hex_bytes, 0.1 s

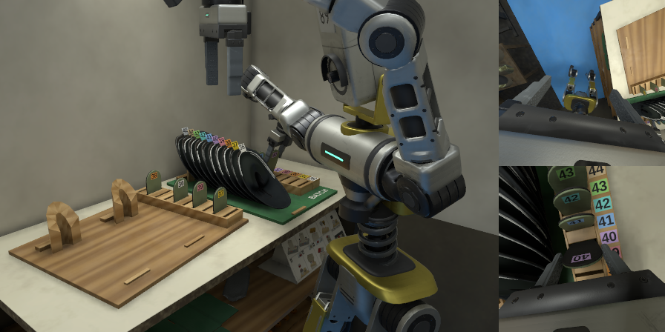R 99 502 1643, -30 92 24, 63 0 78, 71. L -44 96 736, 0 100 0, -36 0 93, 110. Base. Camera 628, 0 31 95, 100 -1 0

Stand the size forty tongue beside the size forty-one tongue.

8117FB8087F87BE7FD71C800800800800800800000800800800
